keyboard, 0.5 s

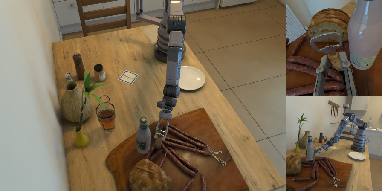R 73 908 578, -26 50 -83, -95 -1 30, 20. Camera 1033, 0 75 66, 100 0 0

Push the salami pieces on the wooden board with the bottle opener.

> d5 r6 s12 x20
